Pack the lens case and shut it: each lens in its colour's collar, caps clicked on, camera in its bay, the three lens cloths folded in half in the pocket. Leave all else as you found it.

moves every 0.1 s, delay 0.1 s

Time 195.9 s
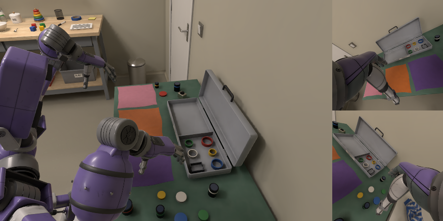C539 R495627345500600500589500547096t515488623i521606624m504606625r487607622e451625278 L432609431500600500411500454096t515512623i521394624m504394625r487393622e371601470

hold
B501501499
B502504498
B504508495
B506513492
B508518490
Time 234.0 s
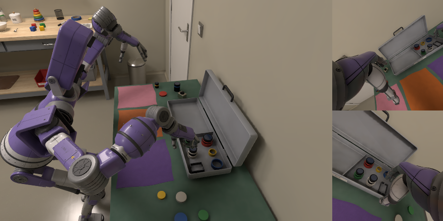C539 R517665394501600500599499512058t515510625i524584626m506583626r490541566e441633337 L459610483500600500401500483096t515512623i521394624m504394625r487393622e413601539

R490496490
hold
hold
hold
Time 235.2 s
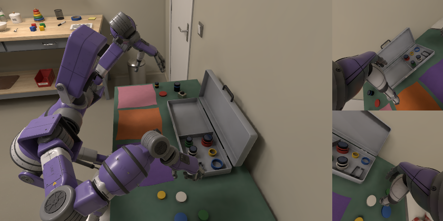C539 R518663352500600500600500499058t515510625i524584626m506583626r490541566e433634311 L484610454500600500400500501096t515512623i521394624m504394625r487393622e448601518

B515489475
hold
hold
hold
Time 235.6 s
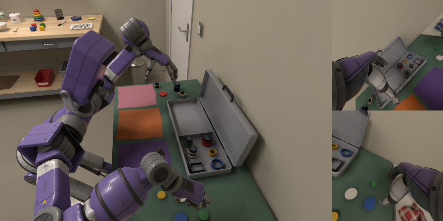C539 R519663334500600501599500490058t515510625i524584626m506583626r490541566e430634300 L494610438500600500400500510096t515512623i521394624m504394625r487393622e463601505

hold
hold
hold
hold
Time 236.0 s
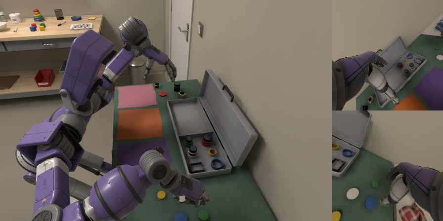C539 R518663335500600500600500490058t515510625i524584626m506583626r490541566e430634301 L493610440500600500400500509096t515512623i521394624m504394625r487393622e462601506

hold
Lr500502500
Li501500500m501500500r500520501
Li502500500r501551487
Li502500500m502500500r502561457
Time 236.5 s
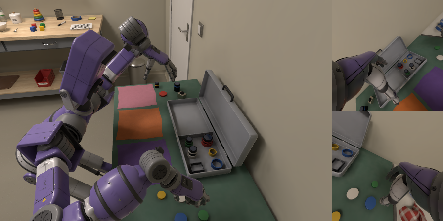C539 R518663335500600500600500490058t515510625i524584626m506583626r490541566e430634301 L493609440500600500400500509096t515512623i521394624m504394625r487400622e462601506

Lr502540448
Lr502513465
Lr501501488
Lr500500495
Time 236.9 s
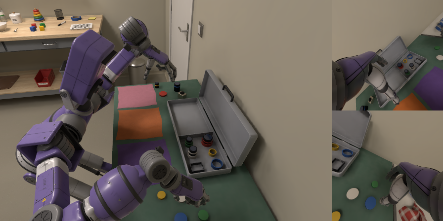C539 R518663335500600500600500490058t515510625i524584626m506583626r490541566e430634301 L493609440500600500400500509096t515512623i523394624m506394625r490460572e462601506

L500501502t500497501i500506501m500503500r500499496
L499505511500499500500t500492501i500511501m500508500
L498511523500498500500t500488501i501514501m500512500r500500499
L497516536500497500500t500488500i501512500m500512500
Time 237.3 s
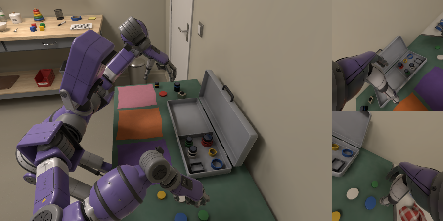C539 R518663335500600500600500490058t515510625i524584626m506583626r490541566e430634301 L493610441500600500400500509094t515509624i523401625m506398625r490460566e462602507

L497520544500496500500t500489500i500511500m500512500
L497522547500496500500t500488500i500511500m500512500
L497522548500496501500t500487500i500505500m500512500
L496521547500496501500t500495500i500505500m500505500e472526535
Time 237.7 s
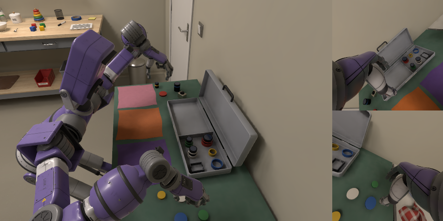C539 R518663335500600500600500490058t515510625i524584626m506583626r490541566e430634301 L491618458501600499400501504062t515493624i524417626m506414625r490460566e456611521

L496522548501496500500t500497500m500505500e469527533
L496522547501496500500t500501500i500501500m500501500e467527530
L496522547500496500500t500492499i500503499m500505499r500500499
L496522548500496501500t500499500i500501500m500501500r500500499
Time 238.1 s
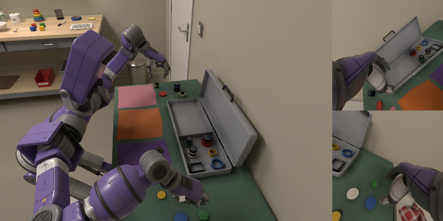C539 R518663335500600500600500490058t515510625i524584626m506583626r490541566e430634301 L490627477501600500400501499050t515487624i524422626m506421625r490460566e444622535

L497521547500496500500t500496500i500503500m500503500
L497522547501496500500t500501500i500499500m500499500r500500501
L496522547500496500500i500499500
L496522547500496500500i500499500
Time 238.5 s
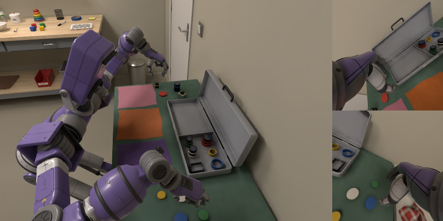C539 R518663335500600500600500490058t515510625i524584626m506583626r490541566e430634301 L489636497501600500400500493044t515483624i524424625m506424625r490460566e429634543

L496522548500496500500
L497521547501496500500
L497522547500496500500
L497522547500496500500
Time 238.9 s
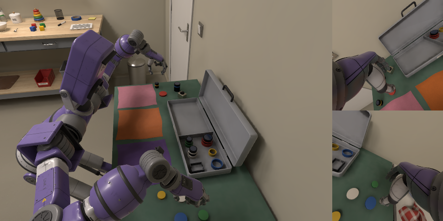C539 R518663335500600500600500490058t515510625i524584626m506583626r490541566e430634301 L487646518500600500401500487046t515484624i524423625m506422625r490460566e410644547

L496522548500496500500
L496521547501496500500
L496522548501496500500
L496522548500496500500
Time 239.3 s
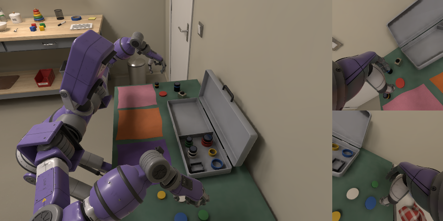C539 R518663335500600500600500490058t515510625i524584626m506583626r490541566e430634301 L486654536500600499402500482046t515484624i524423625m506422625r490460566e401646546

L496523546500496500500e485507498
L497528543500496499500e487508498
L498533536501497499500e487507498
Re500500499 L498537523501498500500e487506497
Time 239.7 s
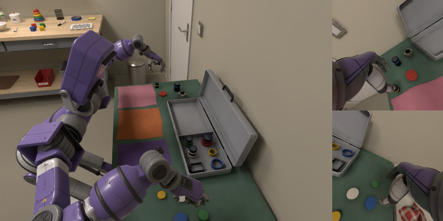C539 R518663335500600500600500490058t515510625i524584626m506583626r490541566e430635301 L484664554500600499403500477046t515484624i524423625m506422625r490460566e394649545

L499539510e489505497
L500533502e490504497
L500527500e493503498
L500514500
